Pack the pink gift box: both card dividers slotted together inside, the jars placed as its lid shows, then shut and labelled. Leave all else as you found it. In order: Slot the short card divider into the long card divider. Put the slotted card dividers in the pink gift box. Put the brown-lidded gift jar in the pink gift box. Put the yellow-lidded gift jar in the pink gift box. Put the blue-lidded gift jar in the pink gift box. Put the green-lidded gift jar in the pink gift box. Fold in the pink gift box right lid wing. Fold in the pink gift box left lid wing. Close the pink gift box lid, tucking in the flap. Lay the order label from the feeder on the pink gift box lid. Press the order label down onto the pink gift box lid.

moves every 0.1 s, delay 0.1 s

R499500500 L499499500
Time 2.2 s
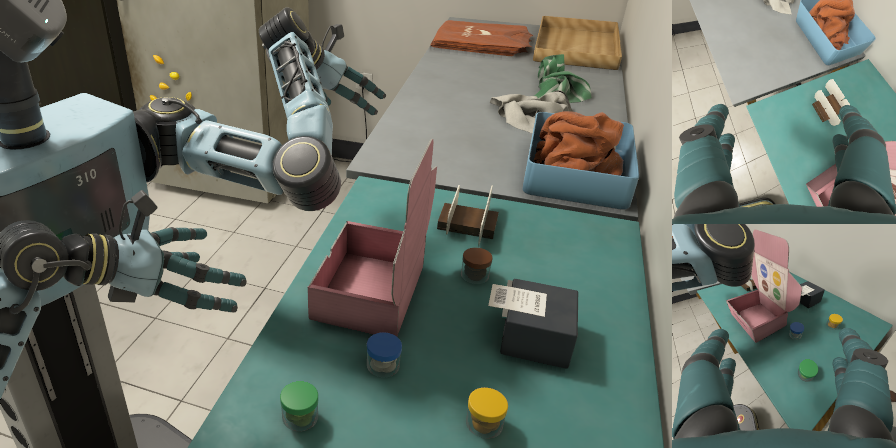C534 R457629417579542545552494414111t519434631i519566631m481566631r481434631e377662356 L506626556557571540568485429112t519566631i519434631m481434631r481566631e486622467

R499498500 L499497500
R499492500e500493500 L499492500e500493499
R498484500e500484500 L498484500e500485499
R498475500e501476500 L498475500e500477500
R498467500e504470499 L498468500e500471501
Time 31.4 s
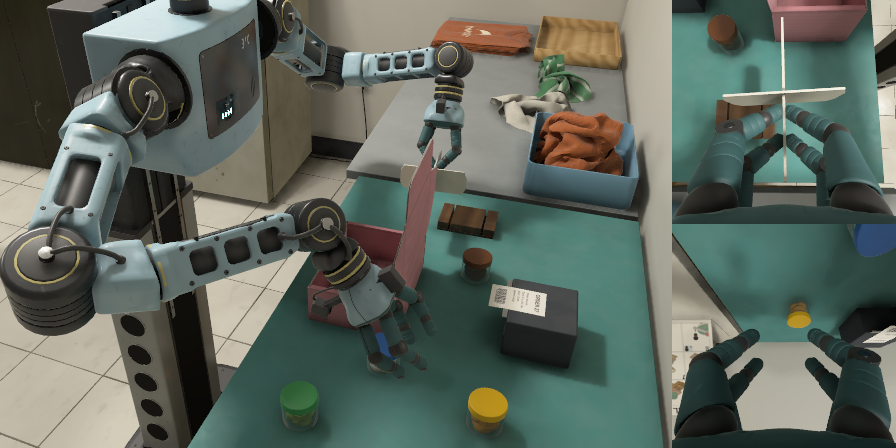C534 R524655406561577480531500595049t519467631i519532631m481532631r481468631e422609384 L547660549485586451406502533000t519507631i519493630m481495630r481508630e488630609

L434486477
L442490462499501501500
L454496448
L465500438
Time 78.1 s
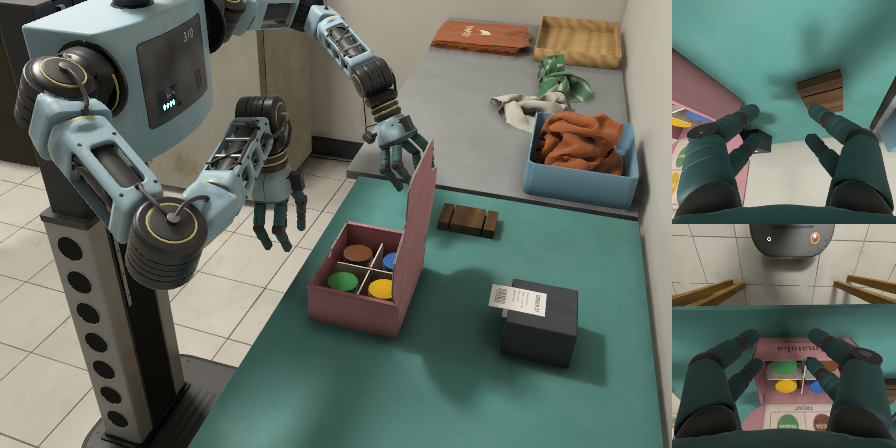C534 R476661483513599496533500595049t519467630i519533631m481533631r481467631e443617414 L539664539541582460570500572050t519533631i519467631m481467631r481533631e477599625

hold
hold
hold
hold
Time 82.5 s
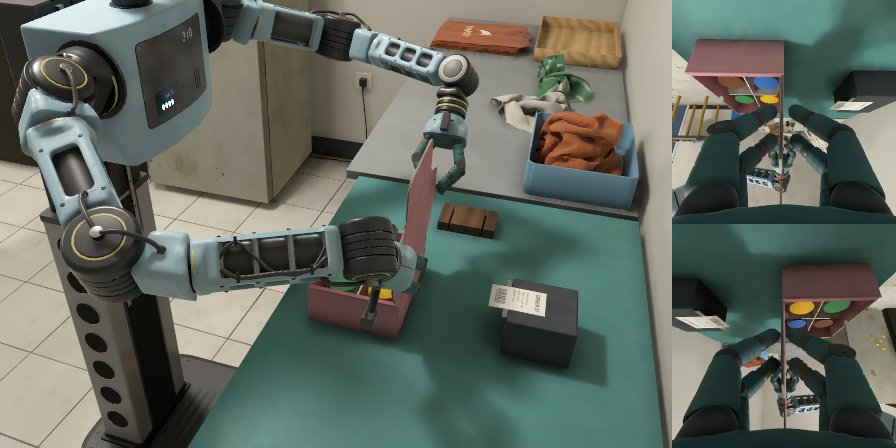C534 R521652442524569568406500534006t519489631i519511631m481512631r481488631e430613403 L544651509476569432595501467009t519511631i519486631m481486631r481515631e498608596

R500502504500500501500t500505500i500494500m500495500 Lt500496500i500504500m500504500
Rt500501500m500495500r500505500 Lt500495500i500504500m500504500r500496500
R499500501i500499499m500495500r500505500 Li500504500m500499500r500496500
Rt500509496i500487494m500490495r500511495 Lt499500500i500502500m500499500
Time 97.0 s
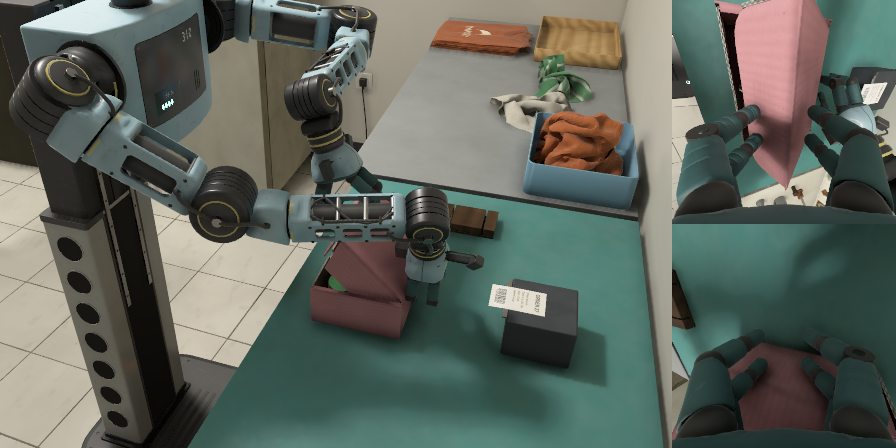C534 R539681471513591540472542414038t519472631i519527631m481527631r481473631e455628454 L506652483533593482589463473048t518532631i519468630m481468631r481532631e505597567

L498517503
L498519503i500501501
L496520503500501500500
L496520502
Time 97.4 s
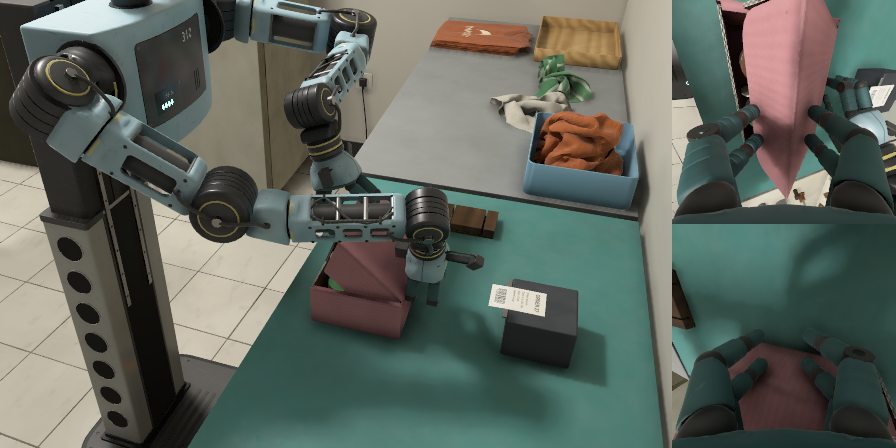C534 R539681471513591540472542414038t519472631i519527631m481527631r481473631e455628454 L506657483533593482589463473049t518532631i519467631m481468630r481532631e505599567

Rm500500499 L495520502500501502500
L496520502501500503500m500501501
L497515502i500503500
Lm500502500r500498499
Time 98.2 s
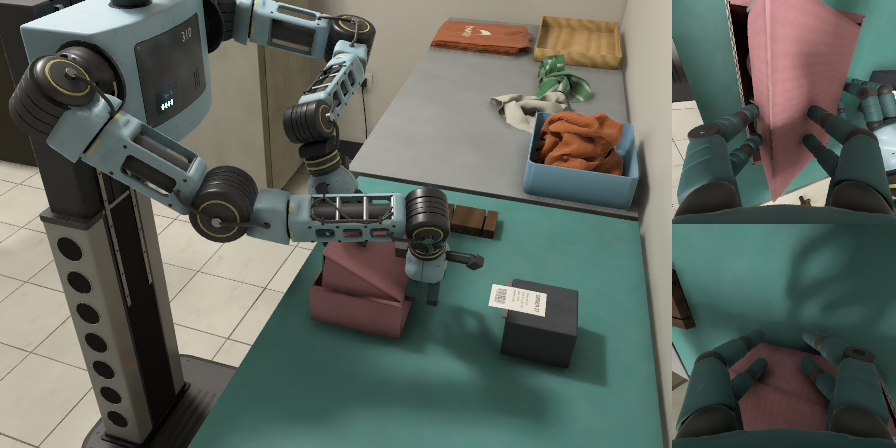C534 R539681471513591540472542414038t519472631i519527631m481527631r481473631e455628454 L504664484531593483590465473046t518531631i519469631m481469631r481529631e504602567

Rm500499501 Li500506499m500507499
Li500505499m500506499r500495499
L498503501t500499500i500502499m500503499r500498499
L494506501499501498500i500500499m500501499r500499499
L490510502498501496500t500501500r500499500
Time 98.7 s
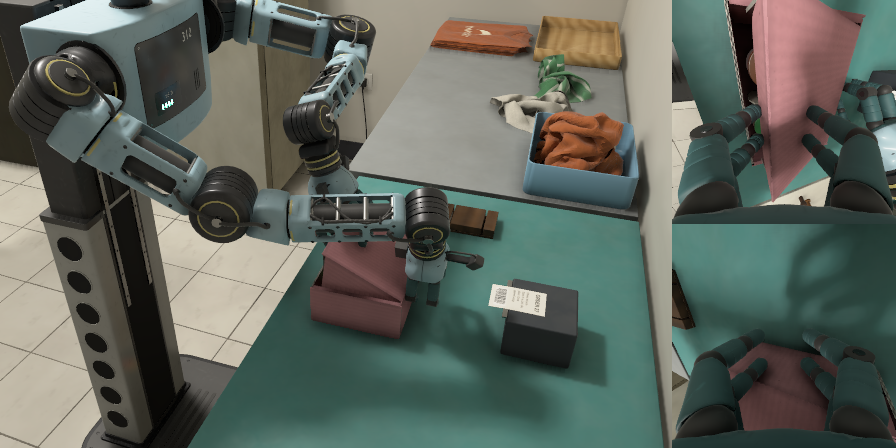C534 R539681471513591540472542414038t519472631i519527631m481527631r481473631e455628454 L504664484532593483590465473045t518531631i519469631m481469631r481529631e504603567

L486512503499501501500i500501500m500501500r500500501
L485512504502501508500i500501500m500501500
L487512504506501517500t500495500i500505500m500505500r500494499
L491512502508502523500t500492499i500508499m500508499r500490498
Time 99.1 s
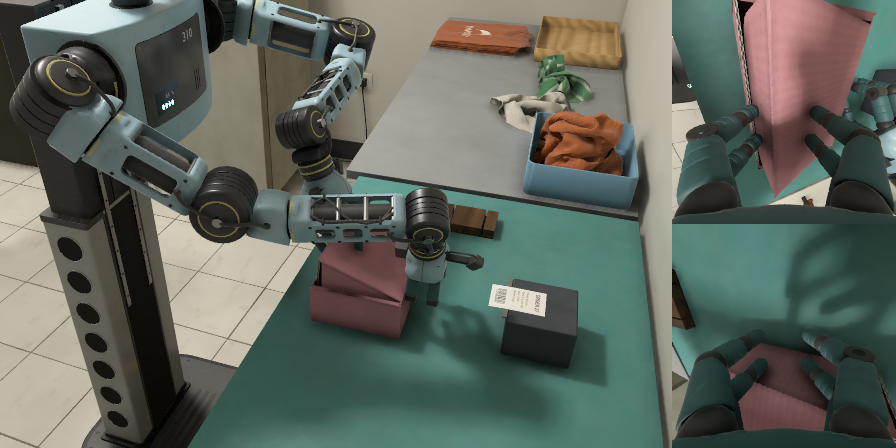C534 R539681472513591540471542414038t519472631i519527631m481527631r481473631e455628454 L501667485530594483590466472052t518535631i519467631m481468631r481533632e504604567

Rm500501500 L493514501507502522500
L496513501505501517500t500492500i500508499m500508499r500492499
L497510501t500492499i500509498m500508498r500493498e499503497
L498507501501500505500i500507499m500506499r500495499
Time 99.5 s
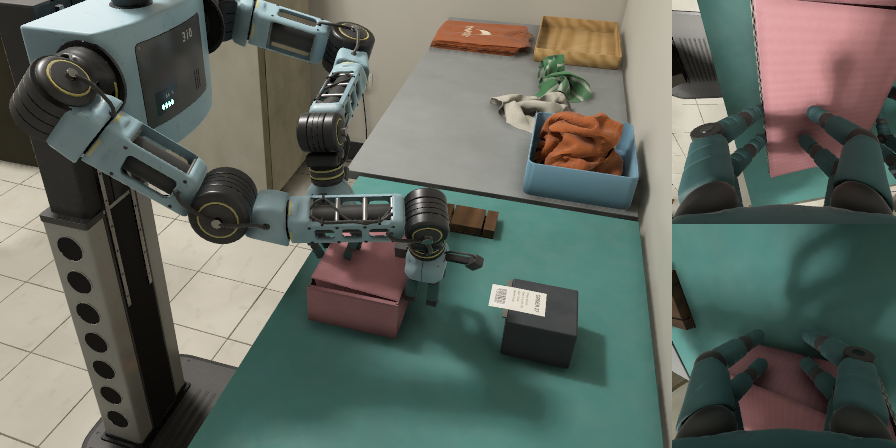C534 R539681472513591540471542414038t519472631i519527631m481527631r481473631e455628454 L498671485509599490594488468040t518530631i519473630m481475630r481523630e503606566

Lt500498500i500501500m500499500r500503500
L499503500t500501500i500497500m500495501r500506501
Lt500502501i500496501r500507502
Li500496501m500495501r500506501
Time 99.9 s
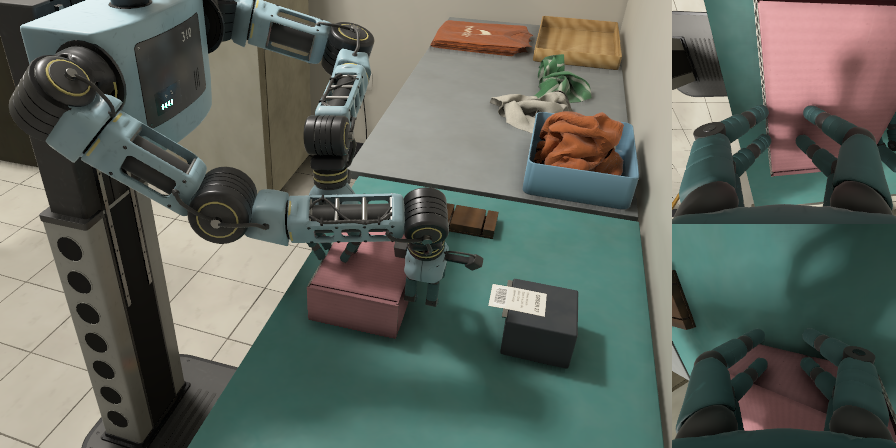C534 R539681472513591540471542414038t519472631i519527631m481527631r481473631e455628454 L498672486507599490594491468036t518528630i519475630m481476630r481524630e504606566

R500498499500499499500t500505500i500495500m500494500r500504500 L500500500t500502501i500496501m500496501r500504501
R501490495497496495500 L501490501t500504501i500494501m500495501r500505501
R504480491492492489500i500495500r500504500 L505479502498500501500t500508501i500492501m500492501r500507501
R506471487486486483500t499500500i500499500m500498499r500501500 L517471508493500502500t500509500i500491500m500491500r500509500
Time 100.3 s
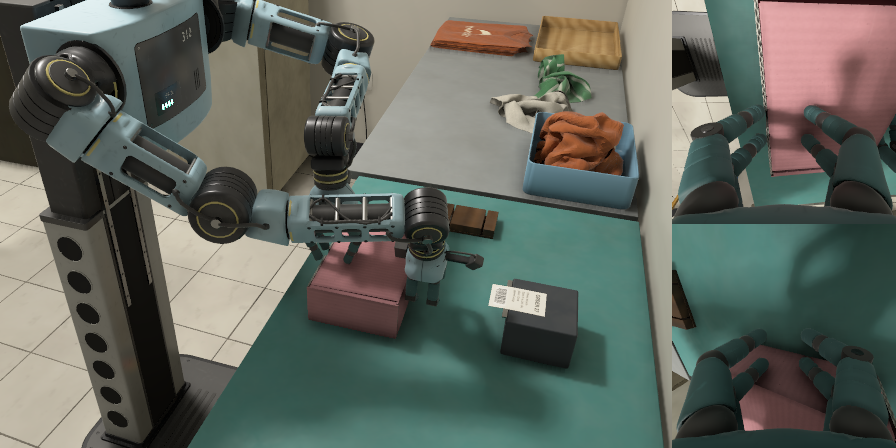C534 R539680471514591540473542413032t519476631i519524631m481524631r481475631e455628454 L498672486506599490594491468041t518529631i519472631m481471631r481529631e504606566

R508466484481482478500t500506499i500490498m500490497r500509498 L531471515487500504500i500492500r500508500
R509469485478478475500t500502500i500498500m500499500r500502500 L545477523482500506500m500495500
R510475487476476475500t500506498i500491497m500491497r500508498 L554484528479500507500
R511483490474475476500t500499501i500503501m500504501r500499501 L559488530477500507500r500501500
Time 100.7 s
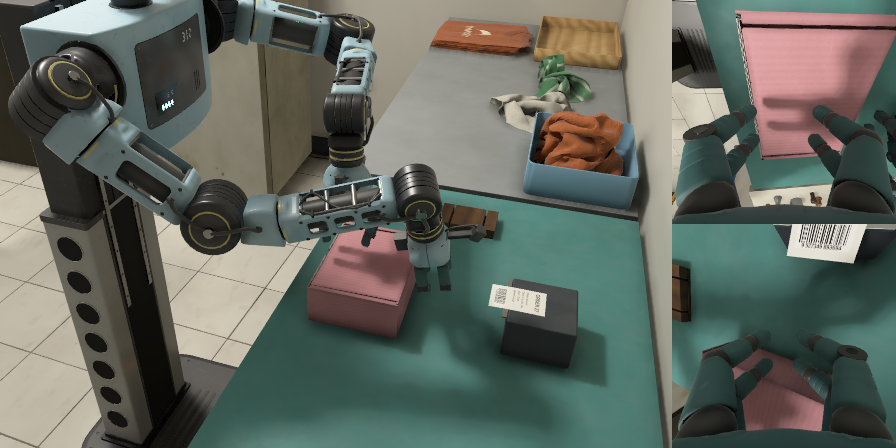C534 R542671466528592527496529404022t519480630i519518630m481517630r481480630e451633452 L506663489502598480595491469058t518538631i519463631m481463631r481537631e504603576

R511489491473475477500 L561490530476499507500
R510493493471475478500 L560491529476499507500
R510495493470476479500r500498501e488508484 L558492528477499507500
R510497493469477480500i500501500 L550493524480499506500
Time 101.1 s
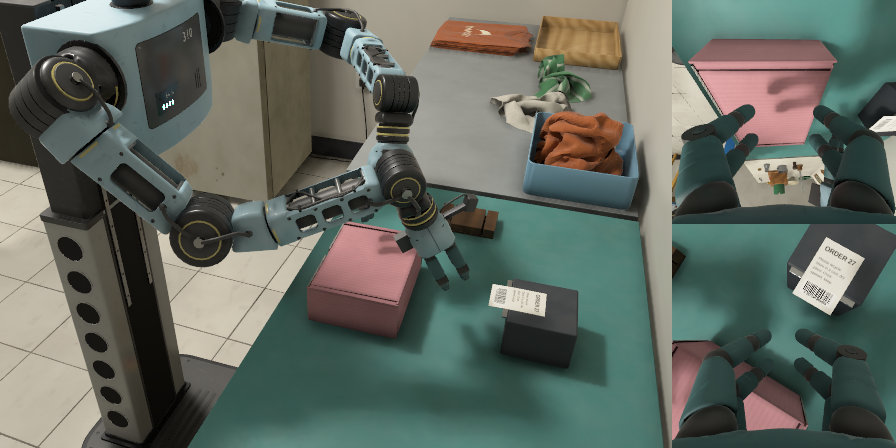C534 R547666462548587509529493405025t518479631i519520631m481520631r481480631e446637448 L527659498493588453596493472060t518538631i519462631m481462631r481538631e499606595

R511498494468477482500 L540494519484499504500
R510501495466478483500 L525496512
R511503496465480484500 L512498506495500501500
R511507496464481484500
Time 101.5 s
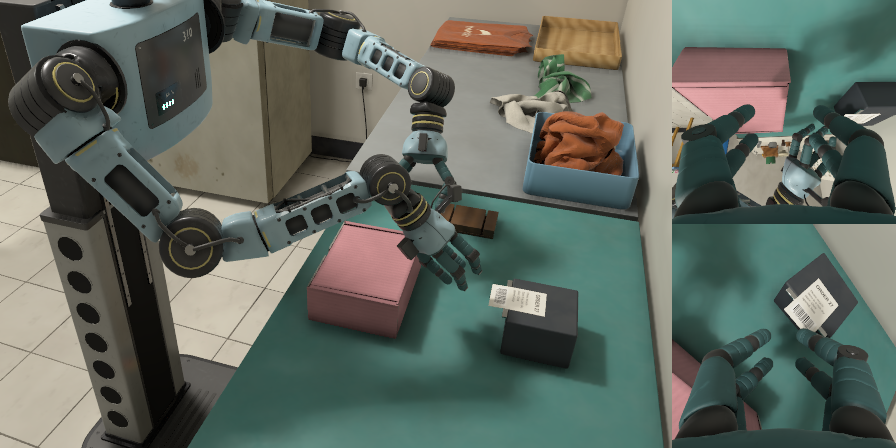C534 R551666461563578495544459420026t518479631i519521631m481521631r481479631e443638444 L538658504489579440596493474060t518538631i519462631m481462631r481538631e497607597

R511510497463483485500
R511514499463485485500
R511516500463487486500
R510517501467490488500
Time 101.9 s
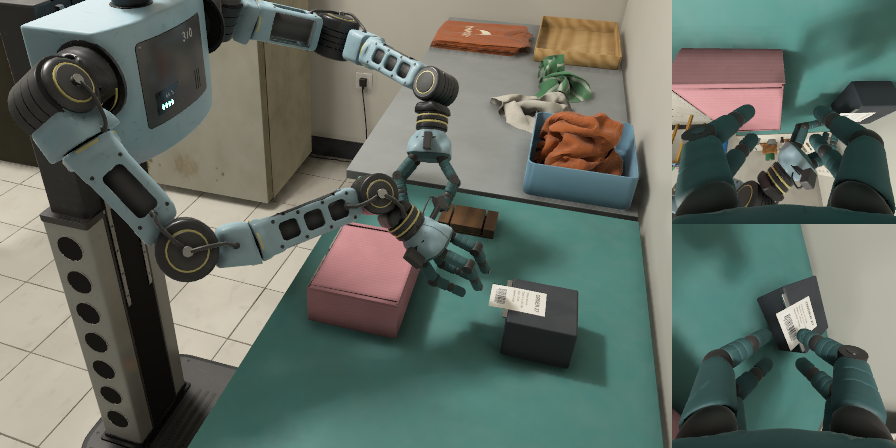C534 R556669459578559479546422457026t518479631i519521631m481521631r481479631e441640442 L540658504489578439596493474060t518538631i519462631m481462631r481538631e497608597

R508515502473492491500
R505510502483495494500
R502505501
hold
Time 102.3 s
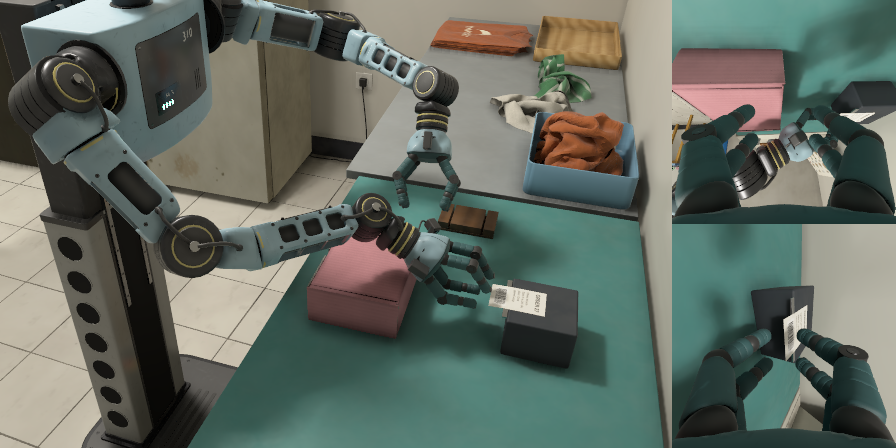C534 R559673460585543471541410485026t518479631i519521631m481521631r481479631e442640445 L540658504489578439596493474060t518538631i519462631m481462631r481538631e497608597

hold
hold
R499500499500500500500
hold
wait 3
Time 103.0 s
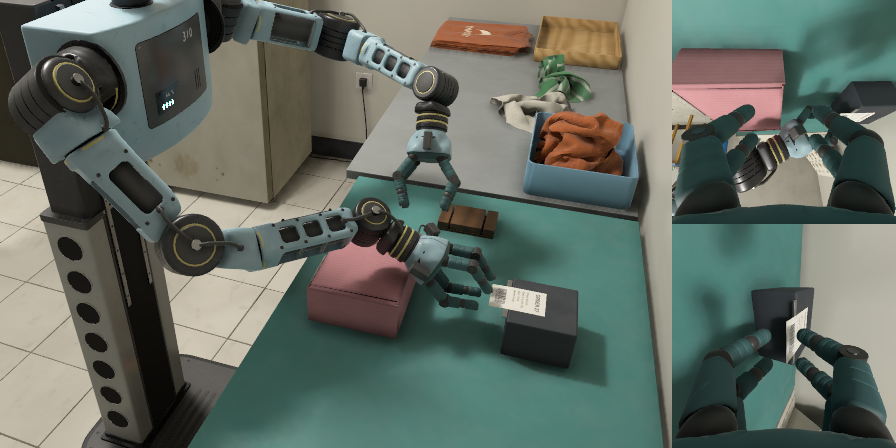C534 R559674459586542471540409486026t518479631i519521631m481521631r481479631e442640445 L539658504489578439596493474060t518538631i519462631m481462631r481538631e497608597

R498499499 L498499499
hold
R498499498
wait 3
R505500497t500506500i500495500m500495500r500505500
R511501494
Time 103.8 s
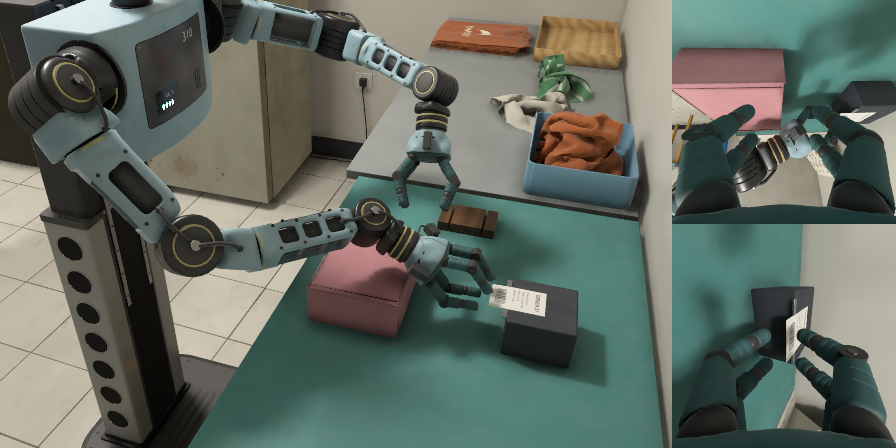C534 R559674459586542471540409486025t518479631i519521631m481521631r481479631e442640444 L539658504489578439596493474060t518538631i519462631m481462631r481538631e497608597

R516502493t500506500i500495500r500505500
R516502493t500506500i500495500m500495500r500505500
R511501495t500506500i500495500m500495500r500505500
R505500497t500506500i500495500r500505500
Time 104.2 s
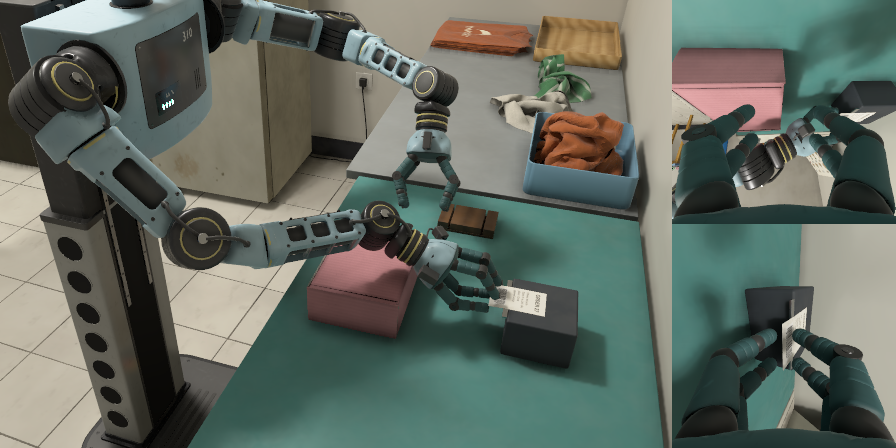C534 R564674457586542471540409486012t518487631i519515631m481515631r481485631e446637447 L539658504489578439596493474060t518538631i519462631m481462631r481538631e497608597

R501499499t500506500i500495500m500495500r500505500 L498499499
Rt500506500i500495500m500495500r500505500
Ri500495500r500505500
Ri500495500m500495500r500505500
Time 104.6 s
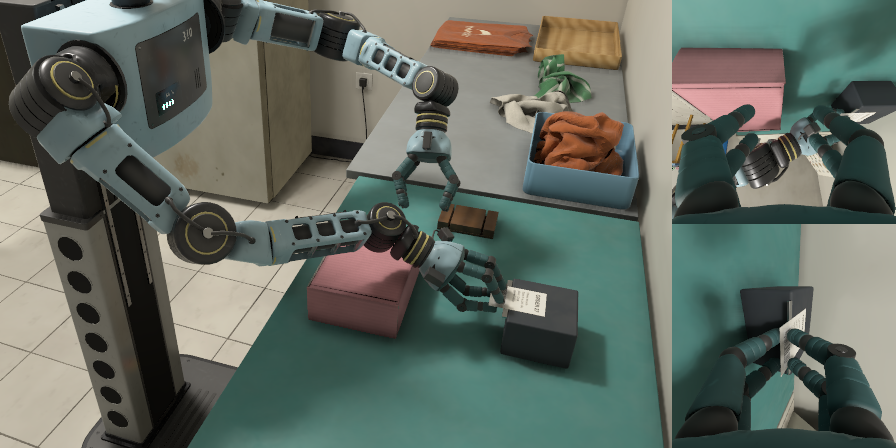C534 R565674457586542471540409486001t518493632i519510631m481511631r481490631e446636447 L539658504489578439596493474060t518538631i519462631m481462631r481538631e497608597

Rt500502499i500499500m500499500r500503500
Rt500505498i500494498m500495498r500505498
Rt500509496i500490495m500491495r500509495
Rt500510495i500486493m500487494r500512494
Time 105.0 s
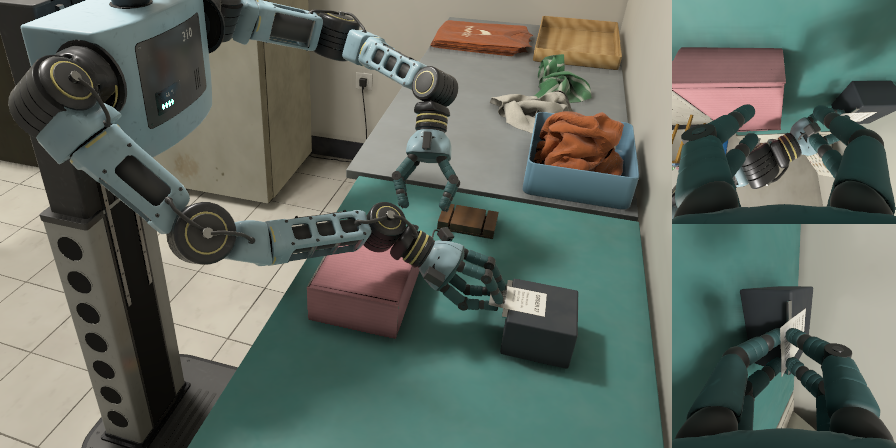C534 R565674457586542471540409486000t518495632i519509632m481509631r481493631e446636447 L539658504489578439596493474060t518538631i519462631m481462631r481538631e497608597

Rm500487494r500511494
Ri500486493
R498499500
R495492501t500508496r500509495
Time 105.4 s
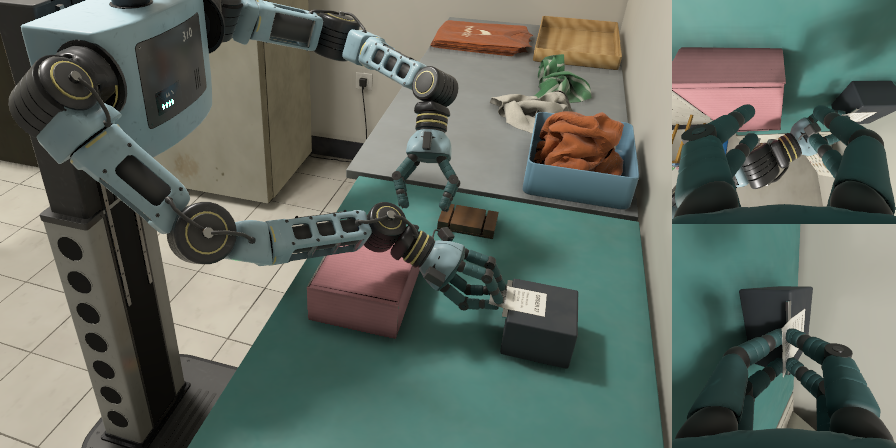C534 R565674457586542471540409487000t518496631i519508631m481508631r481495630e447636447 L539658504489578439596493474060t518538631i519462631m481462631r481538631e497608597

R492484502e497501490
R487477503
R482470505
R475468507
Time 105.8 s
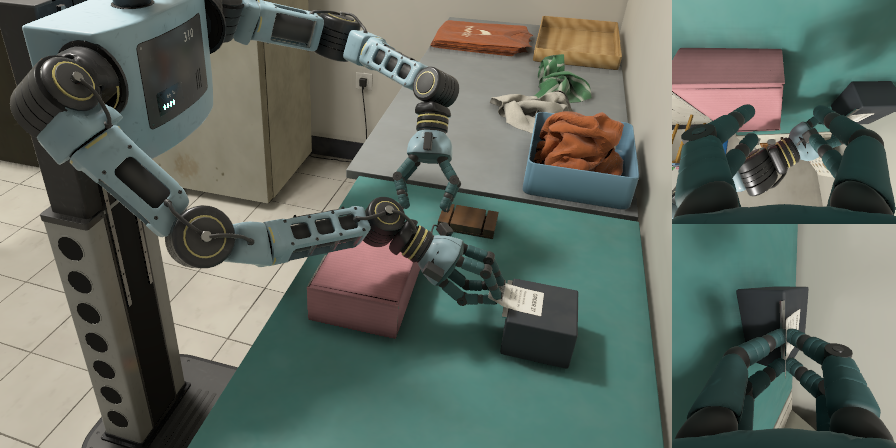C534 R564671457586542471540409486000t518497631i519508631m481507631r481495630e445637445 L540658504489578439596493474060t518538631i519462631m481462631r481538631e497608597

R468468511500500501500
R457473518501500502500
R447478524501500504500e476513489
R439484529502500506500e475514492
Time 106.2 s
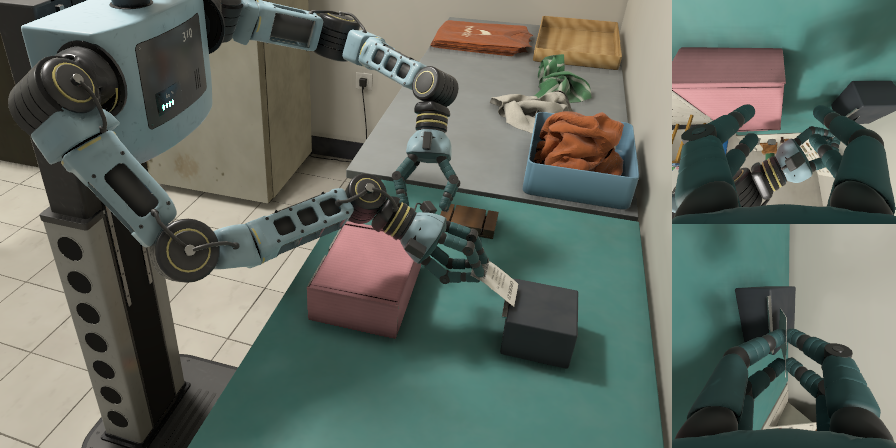C534 R553661461585544471541410486000t518497631i519508631m481507631r481495630e438641439 L539658504489578439596493474060t518538631i519462631m481462631r481538631e497608597

R435487532502500507500e475514496 L498499498
R434489533503500507500e476514500 L498500491
R434489533502500507500e478514504 L498501483
R435489532502500507500i500486493r500508497e480513507 L498502475
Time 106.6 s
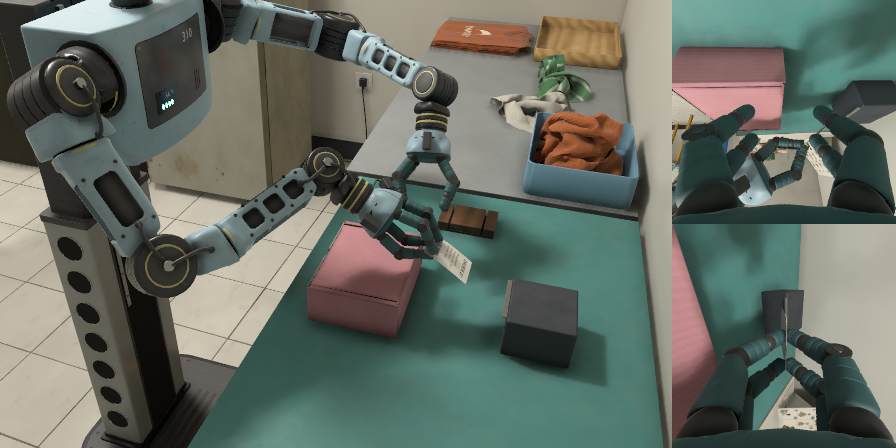C534 R533656472582550473548414484000t518497631i519508631m481507631r481495630e430646438 L539658503489578439596493473060t518538631i519462631m481462631r481538631e498608596

R436490531502500507500e482512510 L498503472
R444491527502501507500e486509511 L498502471500499500500
R455493522502501506500 L498502474
R471495514 L498500481
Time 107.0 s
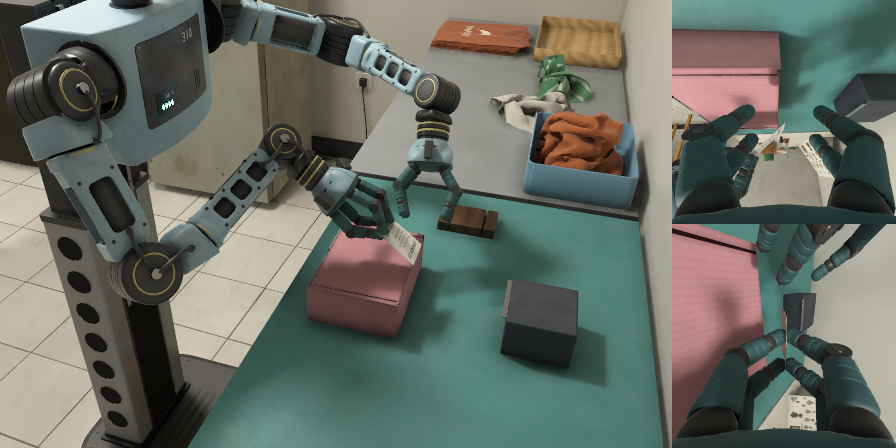C534 R516654480579556474553417483000t518497631i519508631m481507630r481495630e425649439 L539659496489578439596493473060t518538631i519462631m481462631r481538631e500609591

L498500489
R494499503
hold
hold
